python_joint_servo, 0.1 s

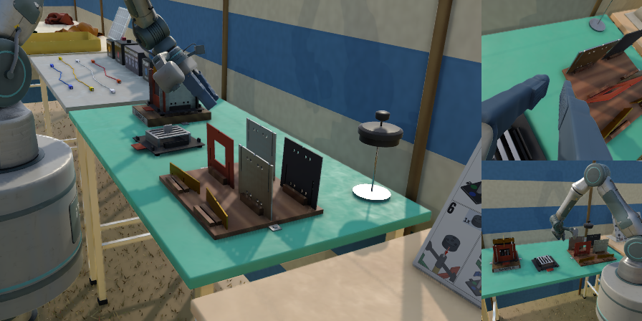R joints -44 35 111 112 -44 129, 540 277 1015, 58 -32 -74, -49 -87 -1, 22. Torso joints 253. Camera 194 -995 1369, 30 88 -37, 95 -32 3
arm.servo_j([-0.776, 0.608, 1.935, 1.958, -0.764, 2.260])
arm.gripper.move(0.022)
torso.move(0.253)

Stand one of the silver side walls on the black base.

arm.servo_j([-0.703, 0.636, 1.834, 2.116, -0.895, 2.250])
